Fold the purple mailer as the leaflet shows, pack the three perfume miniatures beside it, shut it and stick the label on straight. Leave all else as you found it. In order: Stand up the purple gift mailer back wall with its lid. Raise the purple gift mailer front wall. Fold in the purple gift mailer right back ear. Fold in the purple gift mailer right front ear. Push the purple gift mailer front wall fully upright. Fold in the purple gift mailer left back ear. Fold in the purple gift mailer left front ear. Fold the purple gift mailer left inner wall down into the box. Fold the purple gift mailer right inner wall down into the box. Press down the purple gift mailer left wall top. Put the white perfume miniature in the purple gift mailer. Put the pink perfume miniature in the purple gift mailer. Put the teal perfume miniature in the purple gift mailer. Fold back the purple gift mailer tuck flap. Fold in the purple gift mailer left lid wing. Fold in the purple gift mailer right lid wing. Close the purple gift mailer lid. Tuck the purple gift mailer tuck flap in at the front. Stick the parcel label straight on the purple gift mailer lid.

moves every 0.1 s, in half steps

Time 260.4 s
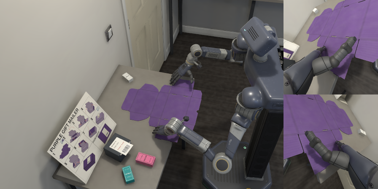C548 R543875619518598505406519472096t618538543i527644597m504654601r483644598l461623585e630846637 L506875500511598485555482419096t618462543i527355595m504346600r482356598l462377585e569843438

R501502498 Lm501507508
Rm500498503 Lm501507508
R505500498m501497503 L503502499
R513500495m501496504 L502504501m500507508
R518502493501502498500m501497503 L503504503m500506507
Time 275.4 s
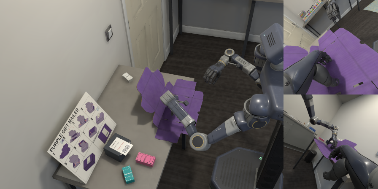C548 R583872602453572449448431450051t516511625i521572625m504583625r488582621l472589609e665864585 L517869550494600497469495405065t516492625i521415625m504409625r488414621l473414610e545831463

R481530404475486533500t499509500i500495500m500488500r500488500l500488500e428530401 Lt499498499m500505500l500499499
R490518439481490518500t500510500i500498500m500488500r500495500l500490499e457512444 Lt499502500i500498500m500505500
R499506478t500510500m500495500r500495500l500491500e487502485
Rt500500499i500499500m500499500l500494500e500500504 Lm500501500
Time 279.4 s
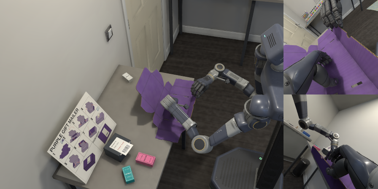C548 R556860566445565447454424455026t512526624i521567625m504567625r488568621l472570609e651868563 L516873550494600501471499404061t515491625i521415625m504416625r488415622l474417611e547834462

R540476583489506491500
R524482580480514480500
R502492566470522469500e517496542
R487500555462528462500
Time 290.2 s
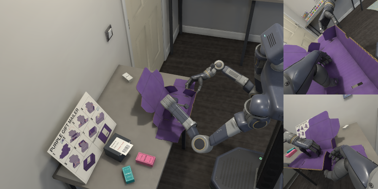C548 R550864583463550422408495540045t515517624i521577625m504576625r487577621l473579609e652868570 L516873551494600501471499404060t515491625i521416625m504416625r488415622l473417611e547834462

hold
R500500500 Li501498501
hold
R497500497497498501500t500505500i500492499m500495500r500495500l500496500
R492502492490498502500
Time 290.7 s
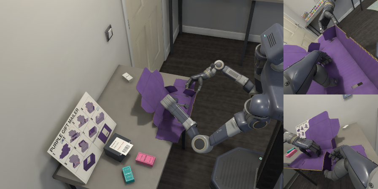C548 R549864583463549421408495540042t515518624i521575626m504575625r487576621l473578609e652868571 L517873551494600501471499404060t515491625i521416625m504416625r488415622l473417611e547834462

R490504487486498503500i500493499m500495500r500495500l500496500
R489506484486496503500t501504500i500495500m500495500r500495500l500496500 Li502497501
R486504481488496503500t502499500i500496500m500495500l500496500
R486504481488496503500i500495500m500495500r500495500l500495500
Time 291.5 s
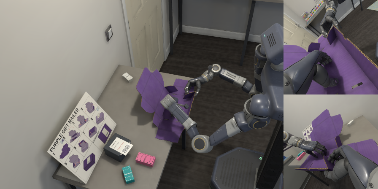C548 R546865577466534412406498535030t514517624i521562625m504563625r487564621l472567609e652867572 L517872551494600501471499404060t515491625i521416626m504416625r488415622l473417611e547834462

R504498482493496501500t501508499i500497499m500499499r500494500l500493500
R505500485493498501500t502519497i500490497m500497498
R505498485493498501500t503527493i500485495m500495497
R504498482493496501500t503525493i500488496r501496498 Li502496500
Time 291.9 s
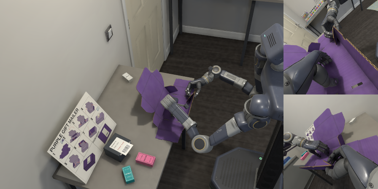C548 R547864572468528409406499533010t515531622i521555623m504558624r487559622l472559609e651868568 L517872551494600501471499404060t515491625i521416626m504416625r488415622l473417611e547834462

R502498486t502519494i499490497m501494498r501495498l500497500
Rt502514496i499490497m501494499r501495498l500496500
Rt503515496i499489497m500493499l501498499
Rt504517494i500488496m500493498l501497499
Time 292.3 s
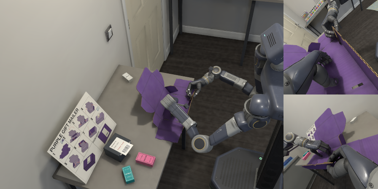C548 R548864572469526409405499532003t514535622i520552623m505555624r488557621l472557610e651868567 L517873551494600501471499404060t515491625i521417625m504416625r488415622l473417611e547834462

Rt504519493i500488496m500492498r500497499
Rt502510497i500494498m500496499r500499500l500499500
Rt500501500i499501500m500501500r500501500l500501500
Rt500499499i499503499m500503499r500502500l500503500 Li501494501
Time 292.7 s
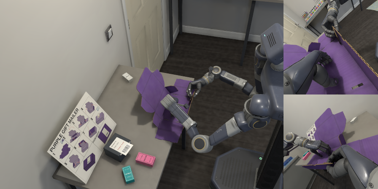C548 R548864572469526409405499532004t514533623i521551624m504554624r488557621l472557609e651868567 L517873551494600501471499404060t515491625i521417625m504416625r488415622l473417611e547834462

Rt500498499i499504499m500504499r500503500l499503500
Rt501497500i500505500m500504500r500504500l500505500
Rt501492501i500512502m500511501r500508500l501509500
Rt502481501i500521502m500518501r500521500l500520500
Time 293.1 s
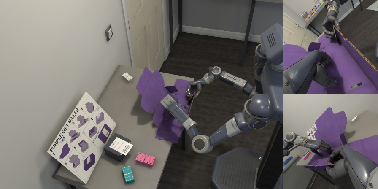C548 R548864570469526409405500532017t514528623i521558624m504561624r488562621l473563609e651868567 L517873550494600501471499404060t515491625i521416625m504416625r488415622l473417611e547834462

Rt502480501i500519502m500515501r500521500l500516500
Rt501485501m500511501l500512500
Rt500497501i500505500r500502500
Rt500505501r500497500
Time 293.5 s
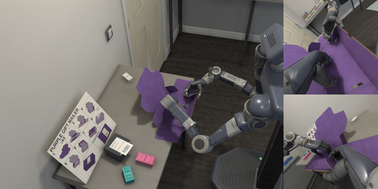C548 R548864570469526409405500532053t515509624i521577625m504578625r488582621l473581610e651868567 L517873550494600501470499404060t515491625i521416625m504416625r488415622l473417611e547834462

hold
hold
Rt500503500
R501502507503500499500t500503500
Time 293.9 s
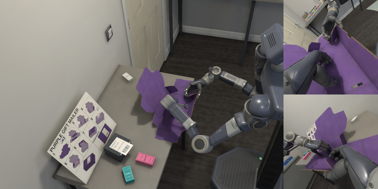C548 R548864571469526409405500532050t515513625i521578625m504579626r488579621l473581610e651868567 L517872550494600501470499404060t515491625i521416625m504416625r488415622l473417611e547834462

R502504516505502498500t500503499
R500504524509506500500t500503499
R501502529512506499500
R506500535512506499500t500503500 Li501495501
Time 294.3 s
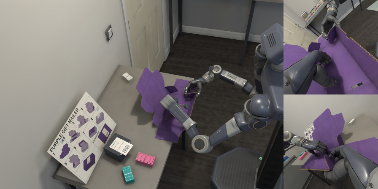C548 R548865575467532411406499535048t515515624i521578625m504579626r488579621l473581610e651868569 L517872550494600501470499404060t515491625i521416625m504416625r488415622l473417611e547834462

R513496545512506497500
R521486553519506497500
R525474559528508495500t500502500
R525464559536508492500t500499500e511496549 Li500494500
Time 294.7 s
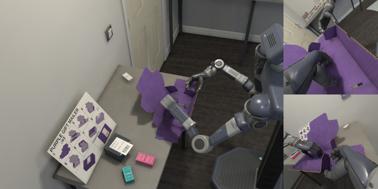C548 R552862586463546419408495539046t515517624i521578625m504579626r488579621l473581610e652867573 L517872551494600501470499404060t515491625i521416626m504416625r488415622l473417611e547834462

R521452551544508489500
R514458537539506491500t500498500
R504480515519502495500 Li501494500
R500496504
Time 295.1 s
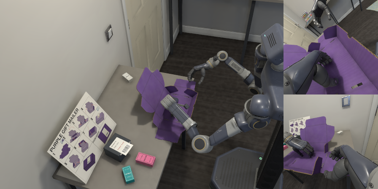C548 R555855595463567435409490541047t515516624i521578625m504579626r488579621l473581610e653866584 L517872551494600501470499405060t515491625i521416625m504416625r488415622l473417611e547834462

hold
hold
Rt500498500i500503500
Rt500486501i500517498m500509499r499504501
Rt500468497i500531494m500526496r499518499l499509498
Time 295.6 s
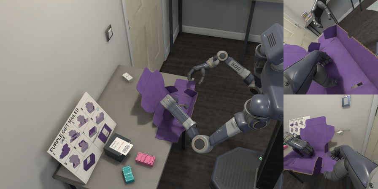C548 R555855595463567435409490541050t515514624i521580625m504579626r488579621l473581610e653866584 L517873550494600501470499405060t515491625i521416625m504416625r488415622l473417611e547834462

Rt500457486i500539487m500537490r500532494l498523492
Rt500464482i500533485m500540484r500540486l497535482
Rt499479485i500521487r501529488l498532479
Rt500492493m500514492l500517486
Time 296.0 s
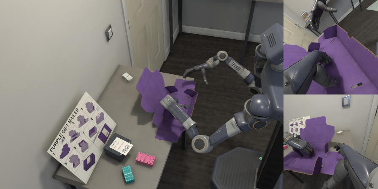C548 R555855595463567435409490541096t515466609i521626609m504626611r487622610l470616593e653866584 L517873550494600501470499405060t515491625i521416625m504416625r488415622l473417611e547834462

Rt500497497r500509494l500507493
Ri500501500l499504495
R493504490512502499500
R481506470535504496500
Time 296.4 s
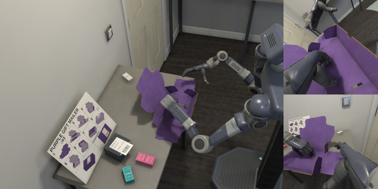C548 R554856594463569437410489541096t515464606i521630607m504630608r488630605l469624584e653866583 L517873551494600501470499405060t515491625i521416625m504416625r488415622l473417611e547834462

R470508454552506492500l500501499
R469508451556508492500
R471508452556508492500 Li502494501
R472510453556508492500
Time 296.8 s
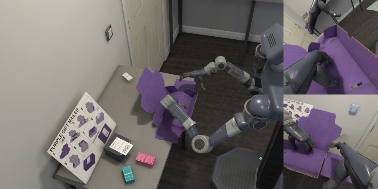C548 R549858586465588466411480540096t515464606i521630607m504630608r488631605l469625583e650866583 L517873550494600501470499405060t515491625i521416625m504416625r488415622l473417611e547834462

R472510453558506493500
R472512455558506493500e450486546
R478508466543506497500e450486539 Li501494500
R489502486522504501500e473494517
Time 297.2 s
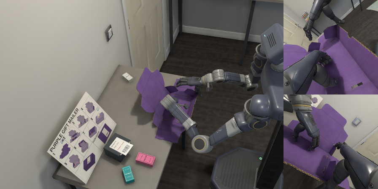C548 R542860576469595509411468533096t515463606i521630607m504630608r488631605l469625583e641864591 L517872550494600501470499404060t515491625i521416626m504416625r488415622l473417611e547834462

hold
hold
hold
hold
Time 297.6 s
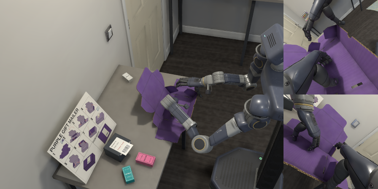C548 R542860576469594512411467533096t515463606i521630607m504630608r488631605l469625583e640864592 L517873550494600501470499404060t515491625i521415625m504416625r488415622l473416611e547834462

R489500504499502497500t500504504i500495504m500495504r500496504l501496505
R474500508497504497500t500511509i500487510m500487510r500488510l502490511
R459498513499504493500t500512509i500488510m500488510r500488510l502489511
R455498518500502489500t501503504i500488509m500488509r500487509l501489510 Li501495501
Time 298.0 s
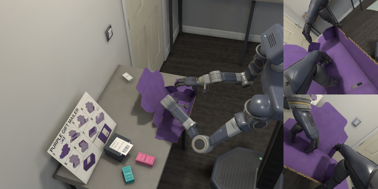C548 R538860578473596511411470535096t514467610i521619616m504620617r488621613l471616593e632860597 L517873550494600501471499404061t515491625i521415625m504416625r488415622l473416611e547834462

R463504514501502483500t502497497i500487508m500488508r500487508l501489509
R479512508502502475500i500486507m500487506r500487506l500490507
R492516503504502471500i500486505m501485504r500488504l500491506 Li501495500
R500526500505502467500m501483504r500490501l500496502
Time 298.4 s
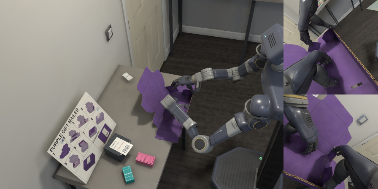C548 R533860579488598514408484536096t515464607i521603625m504608624r487605621l472604603e619854602 L517872550494600501471499404060t515491625i521416626m504416625r488415622l473416611e547834462

R500520500505502467500i500498501m500490502r500494500
R503518499503502469500t500505504i500497501m500498501r500494500l501496502
R505516498500500470500t500506504l500497502e462472503
R505516498499500471500t501506504i500496500r501500500l499500500
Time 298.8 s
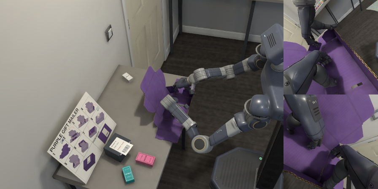C548 R535863579512598517407505536096t514465608i521598626m505600626r486597622l473598606e609847602 L517873550494600501470499404060t515491625i521415625m504416625r488415622l473416611e547834462

R505518498496500474500r501499500l499499500
R507518499493500477500
R509516500492500479500
R511516500493500482500
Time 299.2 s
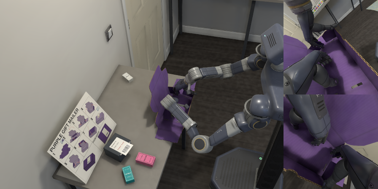C548 R536866578527595513409521536096t514468610i521596626m507602625r485595622l472596606e605845601 L517873550494600501470499404060t515491625i521415625m504416625r488415622l473416611e547834462

R511516500494500484500r502504500l500503499
R512518499493500486500r502501500l501500500 Li501496501
R512518499492500488500
R514520497493498486500t500501501m497496500r502503499l500501500
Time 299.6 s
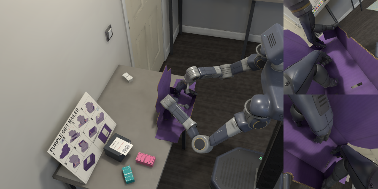C548 R538867577534594509411529536096t515469610i521596626m507604625r485596622l472597606e604845601 L517873550494600501470499404060t515491625i521416625m504416625r488415622l473416611e547834462

R513520499493498486500t500502501i500499500
R512518499492500488500t500503502i500498501m497495501 Li502495501
R510520498494500489500t500503502m497495501r503501500
R509524500494500489500t500503502i501496501m497495501
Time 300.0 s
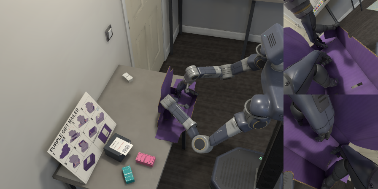C548 R540868577538593504413534535096t515471612i520597626m507604625r485599621l472599605e605845601 L517872550494600501471499404060t515491625i521416626m504416625r488415622l473416611e547834462

Rt500504502i501495501m497495501
hold
Rt500504503i501495501m498495501
Rt500504502i501494501
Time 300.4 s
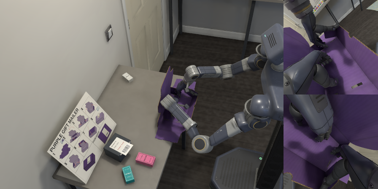C548 R540868577537593503412534535096t515475614i519596626m506602625r485599622l472599605e605846601 L517872550494600501471499404060t515491625i521416626m504416625r488415622l473416611e547834462

R512524499t499504502m498495500
R522524494501498494500t497502502i501499500m498499500r502504499l500503498
R535524489504498502500t499499502i502511496m498508497r502512497l501507496
R535522489504498502500t500498501i502514495m498513495l501511493
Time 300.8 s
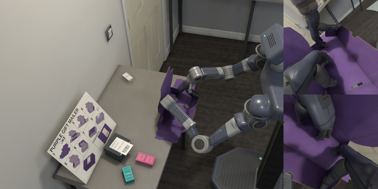C548 R543869576531595505411528535096t513479618i519605623m506608623r486607620l472604602e608848600 L517872550494600501470499404060t515491625i522416626m504416625r488415622l473416611e547834462

R527520494t503497499i502515493m498513494r502514495l500512491 Li501496500
R517518496501500494500t503496497i503512493m497509495r502509496 Li501496500
R512518499t503496496i503510494m497506496r502509495l500504497
R507518499500500496500t499496496i503508496m496504498r503505497l499503497 Li501496500
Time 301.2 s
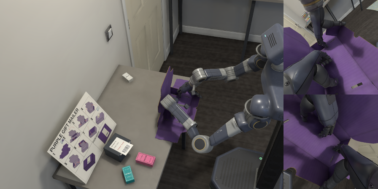C548 R545870575530595506410526536096t516474615i519616617m506619617r486620614l473612597e611851600 L517873550494600501471499404060t515491625i521416625m504416625r488415622l473416611e547834462

R506516501t499500499i502501500m497499501r502500499l499503497
Rt500504502i502498502m498496502r502497501
R504514502t501505503i502496502r502497502
Rt500506503i502496502m498495502
